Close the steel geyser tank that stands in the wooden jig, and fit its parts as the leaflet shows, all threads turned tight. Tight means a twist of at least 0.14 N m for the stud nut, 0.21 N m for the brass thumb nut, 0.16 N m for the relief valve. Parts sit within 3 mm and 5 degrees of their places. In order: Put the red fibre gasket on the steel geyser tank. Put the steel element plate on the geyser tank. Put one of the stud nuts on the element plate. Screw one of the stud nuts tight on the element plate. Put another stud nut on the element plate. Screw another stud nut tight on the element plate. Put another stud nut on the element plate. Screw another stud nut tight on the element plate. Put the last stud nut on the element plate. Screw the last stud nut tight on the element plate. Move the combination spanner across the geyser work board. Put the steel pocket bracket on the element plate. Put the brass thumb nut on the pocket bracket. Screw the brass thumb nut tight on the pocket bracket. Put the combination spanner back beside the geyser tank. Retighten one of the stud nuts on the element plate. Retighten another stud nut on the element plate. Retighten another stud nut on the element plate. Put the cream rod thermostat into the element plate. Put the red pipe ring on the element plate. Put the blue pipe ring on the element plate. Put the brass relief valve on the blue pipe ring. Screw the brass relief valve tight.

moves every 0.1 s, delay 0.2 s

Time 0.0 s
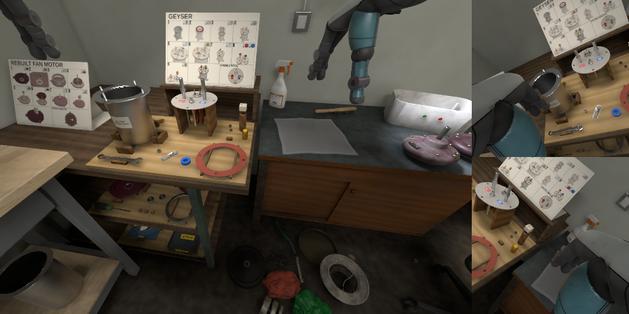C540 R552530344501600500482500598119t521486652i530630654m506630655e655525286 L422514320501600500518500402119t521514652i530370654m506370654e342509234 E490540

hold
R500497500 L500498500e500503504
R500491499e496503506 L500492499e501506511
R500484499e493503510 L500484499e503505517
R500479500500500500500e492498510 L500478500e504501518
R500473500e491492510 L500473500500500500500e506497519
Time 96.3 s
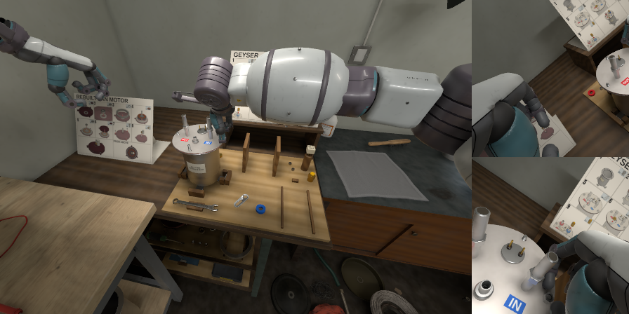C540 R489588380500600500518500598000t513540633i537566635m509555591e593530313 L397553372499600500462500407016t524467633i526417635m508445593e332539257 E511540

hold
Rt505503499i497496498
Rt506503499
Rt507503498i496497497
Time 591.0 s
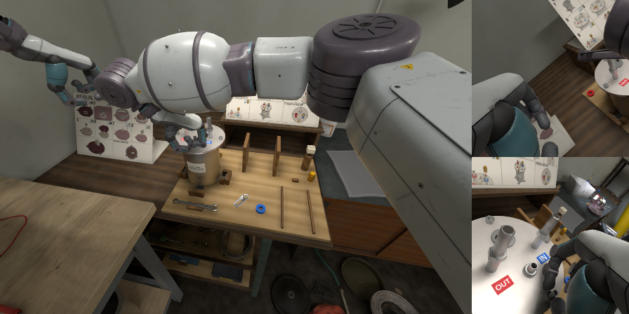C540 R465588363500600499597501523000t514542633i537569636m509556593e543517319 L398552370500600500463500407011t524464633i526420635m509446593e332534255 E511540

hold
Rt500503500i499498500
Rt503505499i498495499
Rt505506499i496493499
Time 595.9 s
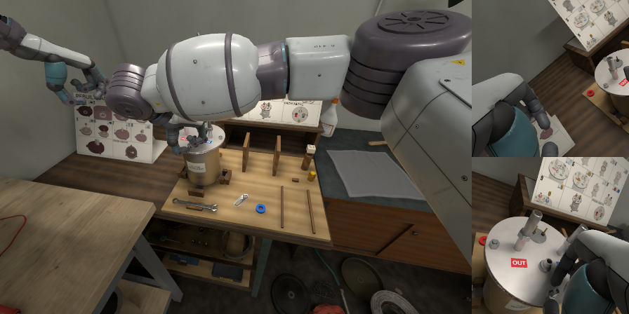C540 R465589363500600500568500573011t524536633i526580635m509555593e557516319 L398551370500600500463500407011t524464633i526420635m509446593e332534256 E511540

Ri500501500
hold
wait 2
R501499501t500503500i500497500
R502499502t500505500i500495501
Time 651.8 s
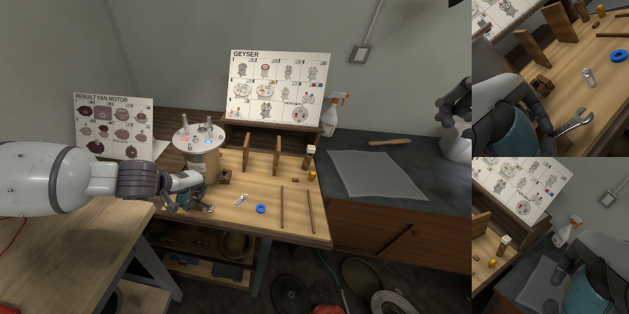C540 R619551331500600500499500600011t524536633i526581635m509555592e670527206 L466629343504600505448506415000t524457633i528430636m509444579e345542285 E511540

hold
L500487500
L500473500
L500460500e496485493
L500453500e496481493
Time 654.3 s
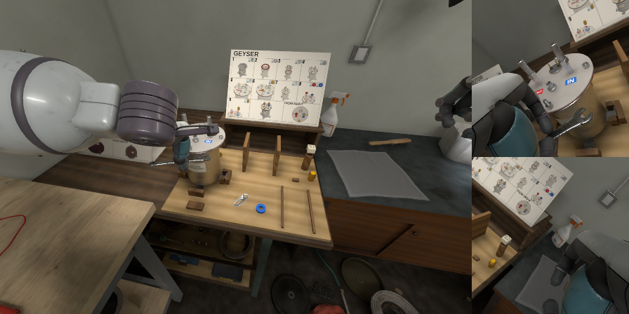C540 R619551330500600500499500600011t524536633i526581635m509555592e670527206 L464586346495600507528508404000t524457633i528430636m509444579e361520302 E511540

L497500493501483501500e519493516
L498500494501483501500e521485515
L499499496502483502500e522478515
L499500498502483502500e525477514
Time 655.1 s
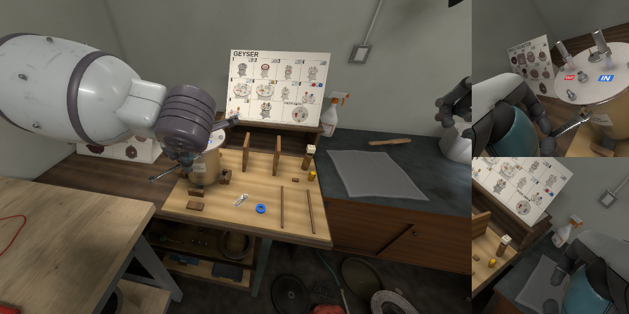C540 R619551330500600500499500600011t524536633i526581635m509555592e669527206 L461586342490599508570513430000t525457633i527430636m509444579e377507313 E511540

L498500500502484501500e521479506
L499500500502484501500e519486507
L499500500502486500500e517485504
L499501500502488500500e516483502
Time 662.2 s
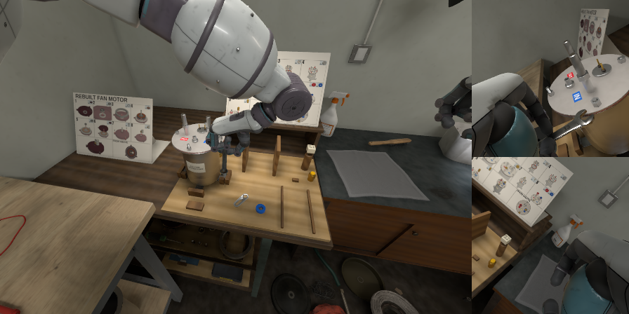C540 R619552330500600500499500600011t524536633i526581635m509555592e670527205 L492587357481598504598520498000t524458633i527430636m509444579e440480324 E511540

hold
hold
hold
L499500501501499499500
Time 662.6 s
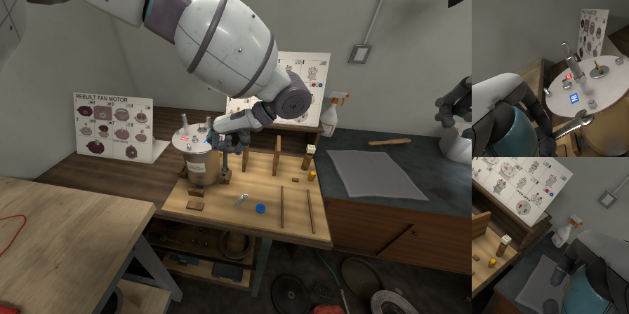C540 R619551331500600500499500600011t524536633i526581635m509555592e669527206 L492587358480598504598520499000t524458633i527430636m509444579e440480325 E511540

L499500501501498499500
L499500501501497500500e504496498
L499500501501497500500e510491495
L500500501501497500500e513486492
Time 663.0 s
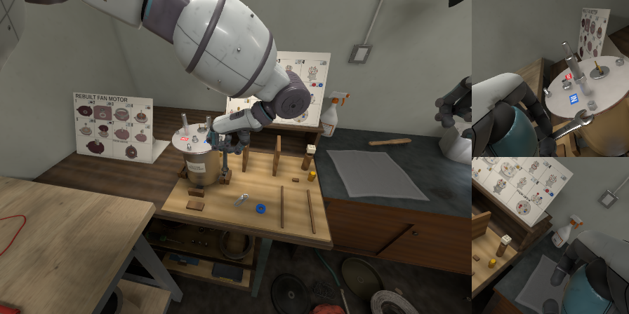C540 R619551330500600500499500600011t524536633i526581635m509555592e670527205 L492587358481598505598519501000t524458633i527430636m509444579e441480324 E511540

L500500501501497500500e515485491
L499499502501497500500e512489493
L498500502e506494496
L498500503500499500500
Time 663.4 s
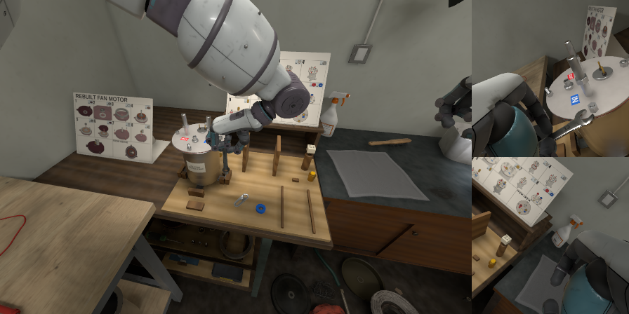C540 R619551331500600500499500600011t524536633i526581635m509555592e669527206 L491587359481598505598519506000t524458633i527430636m509444579e446474321 E511540

L498500504e496503502
L498500504e493507505
L500500500e500500500
hold
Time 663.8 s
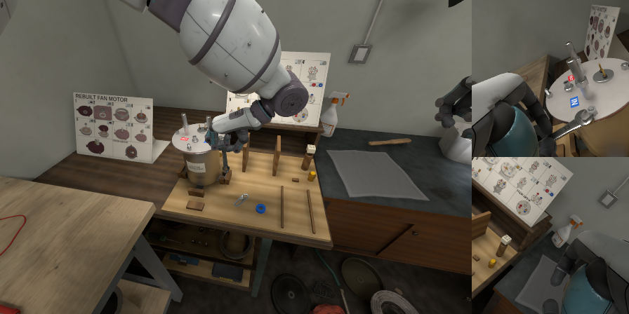C540 R619551330500600500499500600011t524536633i526581635m509555592e670527206 L490587360480598505598519507000t523458633i527430635m509444579e445475322 E511540

Lt503493498i501504500
hold
hold
Lt502493497i501506498
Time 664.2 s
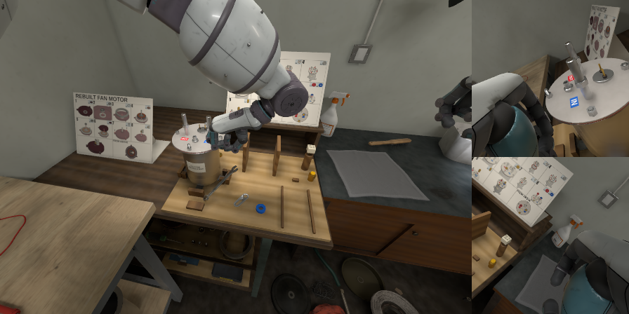C540 R619551330500600500499500600011t524536633i526581635m509555592e669527206 L491587360480598505598519507000t523452631i529436632m509444579e446474321 E511540

Li500506498
R492497501 L498494500t502494498i500504499m500499498
R480493503500499500500 L495485501500502500500t501499500i500500501m500499497
R466488505500498500500 L488481501499506499500t501500500i500499501m500500501
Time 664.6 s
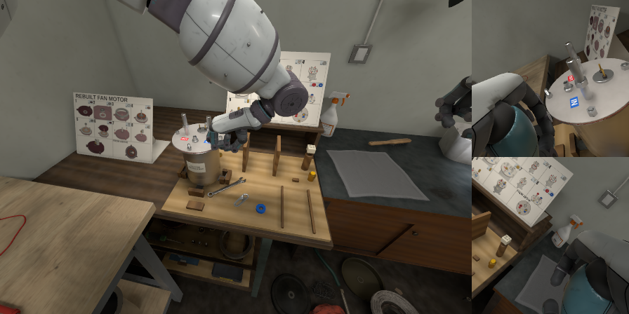C540 R618551330500600500499500600011t524536633i526581635m509555592e670527206 L490587360480598505598519507000t524451632i529437634m509444579e445474321 E511540

R455483506500498500500 L481484502497512499500m500501504e470492493
R449481507500498500500 L475487503497515499500m500502506e455502497
R446481508500497500500 L472489504497517499500m500501505e444514501
R446481509500497500500 L470491504496517499500e443513497
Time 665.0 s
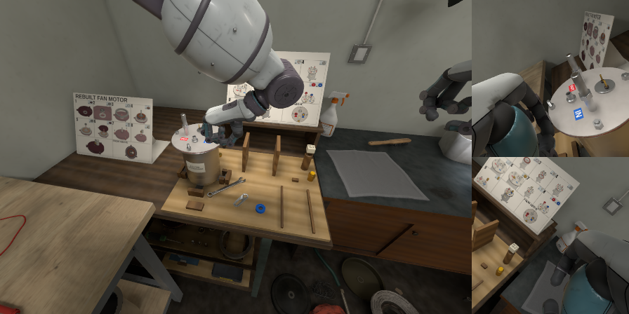C540 R603546333500600500497500600011t524536633i526581635m509555592e667521217 L485580361482598505598518494000t524453633i529436635m509444580e433471318 E511540

R447480508500497500500e486472537 L471490504496517499500m500500502e448509492
R448481507500497500500e484471536 L472489503497517499500e447512490
R449483506500497500500e482473536 L472489503498517499500m500500501e445517489
R453486506500497500500e482477534 L471490503498517499500e444522488
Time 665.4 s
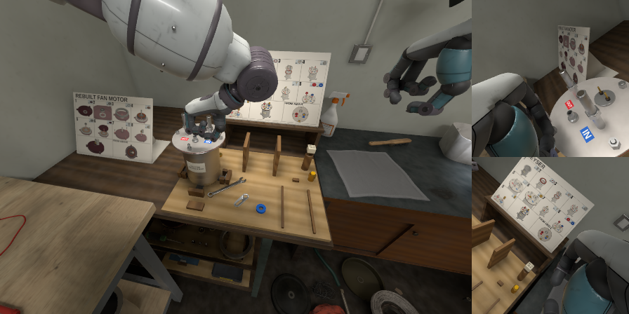C540 R581538336500600500492500600011t524536633i526581635m509555592e662509232 L473576362485599504594516469000t524453633i528436635m509445584e410476315 E511540

R458490507e483481529 L471489504497517499500e445522485
R467496506500498501500e486486523 L471490504497517499500e446526483
R476503504 L472490503498517499500e447527480
R486505501 L473489503498517499500e449530478
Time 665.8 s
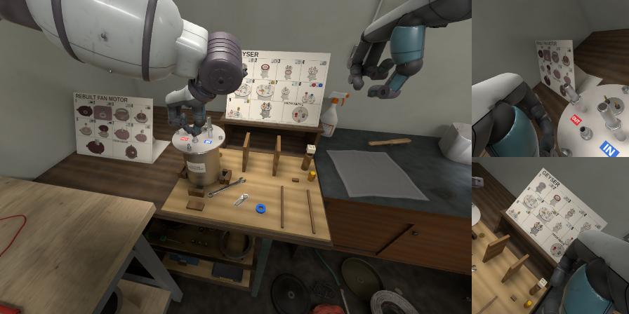C540 R564533338501600500489500599011t524536633i526581635m509555592e656502243 L463572363487599503585513449000t524453633i528436635m509445585e392483311 E511540

L473489503498518499500e451530475
R500501500 L472490503498518499500e452533473
L471489503498517499500t501498499e456533472
L471490503498517499500e459536471
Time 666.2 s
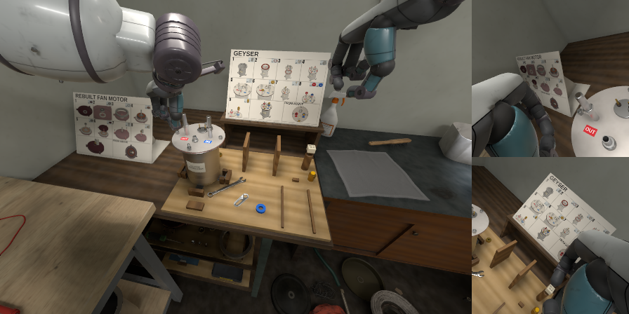C540 R557534339500600500488500599011t524536633i526581635m509555592e653500247 L449566365489599503567509426000t524453633i528436635m509445585e365499299 E511540

R500500500 L472490504498517498500e463533469
L471490504498517498500i500501500e466533468
L471489504498517498500e470533469
L471489503498518499500e473531469
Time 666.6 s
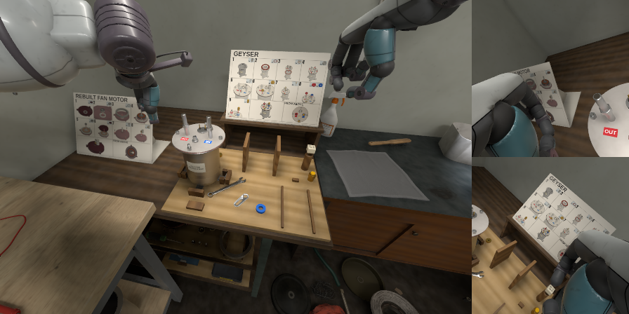C540 R557534339500600500488500599011t524536633i526581635m509555592e654500247 L439562366491600502549506413000t524453633i528436635m509445585e353509290 E511540

L472490503499518499500
L472489503499517498500
L472490503499517498500
L473490504499517498500
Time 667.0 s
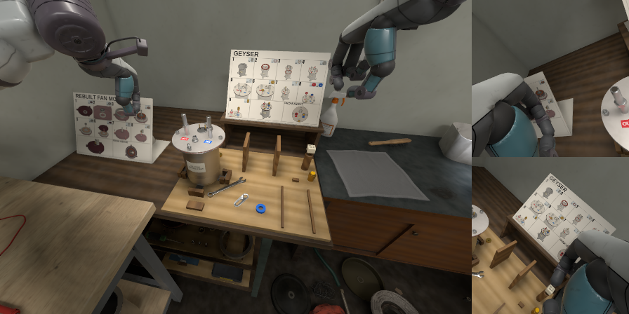C540 R557534339500600500488500599011t524536633i526581635m509555592e654500247 L425557368494600501522503402000t524453633i528436635m509445585e340523274 E511540

L474491504499518498500
L475492503499518498500
L477493503499517498500
L480494503499517498500
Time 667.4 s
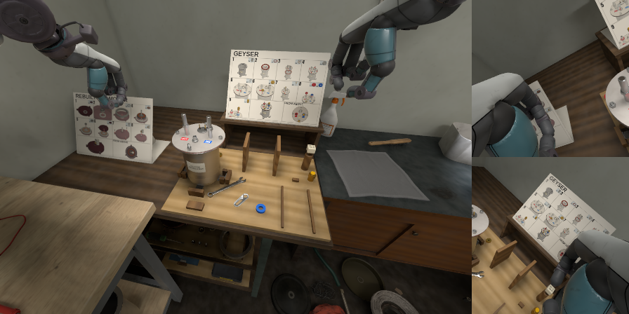C540 R557534339500600500488500599011t524536633i526581635m509555592e654500247 L414553369497600501496501400000t524453633i528436635m509445585e335529263 E511540

L482495502499517499500
L483496502499515499500
L483496502500512499500
L482500502500507499500
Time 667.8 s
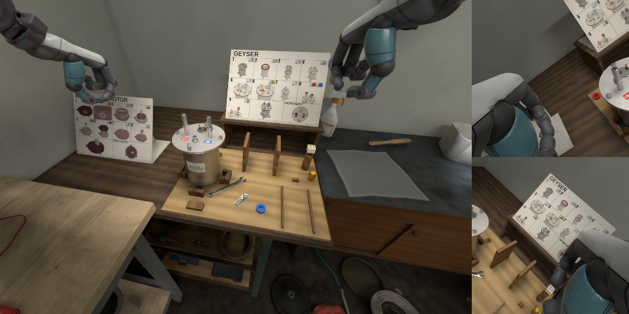C540 R557534339500600500488500599011t524536633i526581635m509555592e654500247 L406550370499600500471500404000t524453633i528436635m509445585e333532259 E511540

L482505502
L487506502
hold
hold
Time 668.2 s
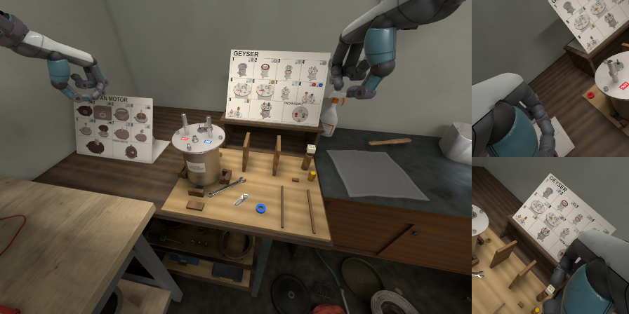C540 R557534339500600500488500599011t524536633i526581635m509555592e654500247 L398551371500600500463500407000t524453633i528436635m509445585e332534256 E511540

L500500500
hold
R499500500
R498500500499501501500 L500500500
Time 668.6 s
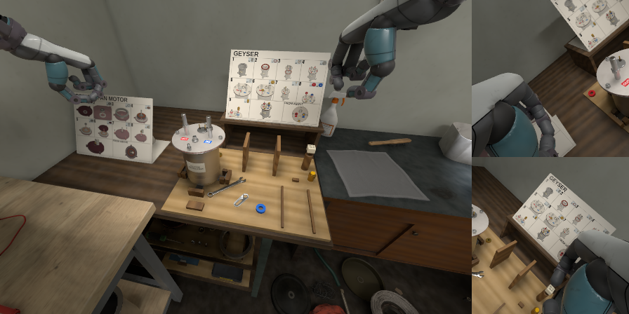C540 R557534339500600500488500599011t524536633i526581635m509555592e653500247 L397551371500600500463500407000t524453633i528436635m509445585e332534256 E511540

R495501499498501503500
R492502499498501505500
R489503498497501508500e500500500
R485503497496502510500e500499500
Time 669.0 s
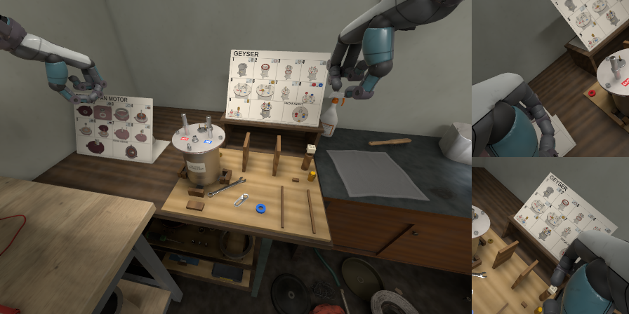C540 R555534339497600499489501599011t524536633i526581635m509555592e653500248 L397551371500600500463500407000t524453633i528436635m509445585e332534256 E511540

R482502497495503512500e499499501
R479503497493504515500e499501502
R477501497492505517500e500502502
R475499496491506519500e500502502
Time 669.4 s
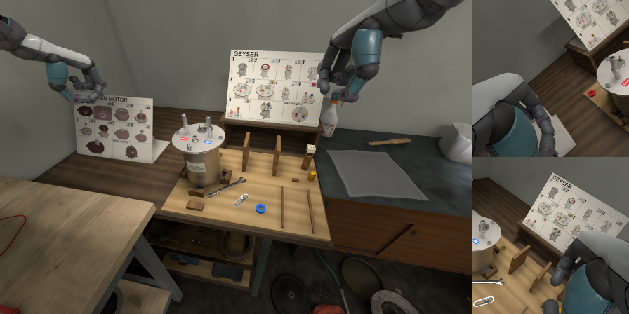C540 R546535337479597491493508599011t524536633i526581635m509555592e653500249 L397551371500600500463500407000t524453633i528436635m509445585e332534256 E511540

R473497495489507521500e499500502
R471495496487508523500e499501503
R470492497486509524500e498501504
R470489499484511526500e499503504
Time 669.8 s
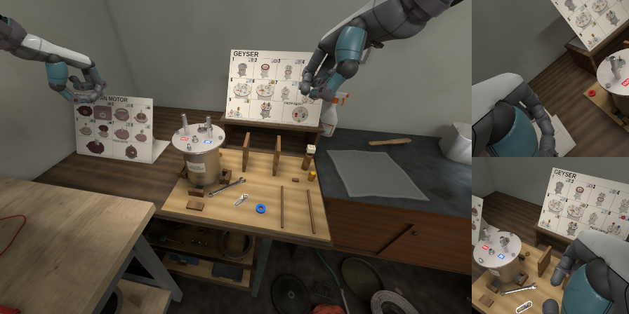C540 R534534335450584480499522598011t524536633i526581635m509555592e652500250 L398552371500600500463500407000t524453633i528436635m509445585e332534256 E511540

R470484501482512527500e499502504
R472481504480514529500e498501504
R475479507478515530500e499503504
R478475510476516530500e499503504
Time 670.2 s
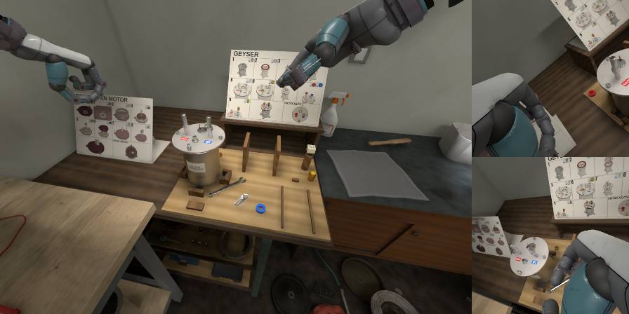C540 R519526335419553474502547588011t524536633i526581635m509555592e652500252 L398552371500600500463500407000t524453633i528436635m509445585e332534256 E511540

R481474514474517530500e498503506
R483474518471517530500e497503508
R486474521469517530500e496501508
R488477523467516530500e496502509
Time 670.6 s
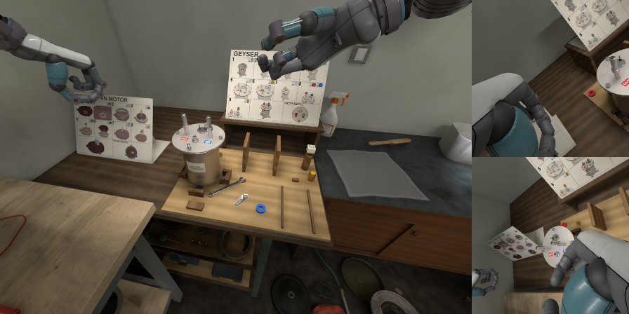C540 R510513341401505485494576564011t524536633i526581635m509555592e651501255 L398552371500600500463500407000t524453633i528436635m509445585e332534256 E511540

R490479524466516529500e495502510
R492483525464515528500e494502512
R492487525463514527500e493502513
R493491526462513527500e491500514
